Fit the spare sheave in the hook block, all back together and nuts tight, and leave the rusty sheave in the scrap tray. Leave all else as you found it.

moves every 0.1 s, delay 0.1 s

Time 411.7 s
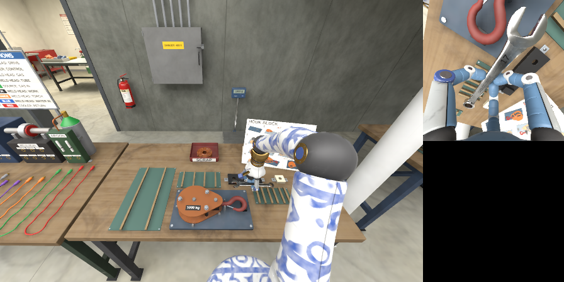C537 R555656375499600500499500600011t500477634i505506633m491506631e554547308

R556500496499527499500
R556499496499527499500
R556499496499526499500
R556499496499526499500
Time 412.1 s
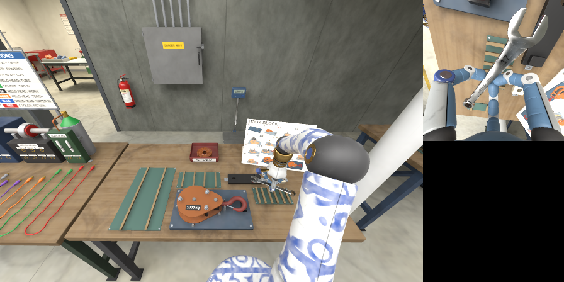C537 R579656373499600498539502592011t500477634i505506633m490506631e561549308

R557500496499527499500
R556500496499527499500
R556500496499527499500
R556499496499527499500
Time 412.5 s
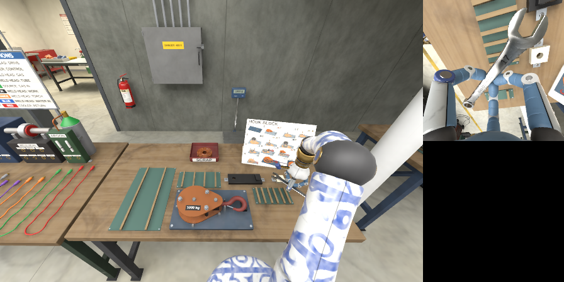C537 R604656371499600497572503569011t500477634i505506633m490506631e568553310

R556499496499526498500
R556500496499526498500
R557500496499527498500
R555501496500526498500
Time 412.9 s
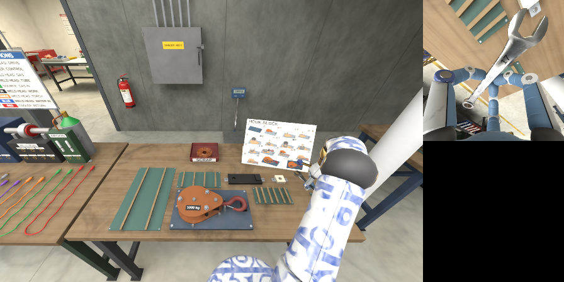C537 R628656369499600495593503536011t500477634i505506633m490506631e578562314

R550508496500524498500
R542516497500520498500
R528526499500514499500
R515531499500507499500
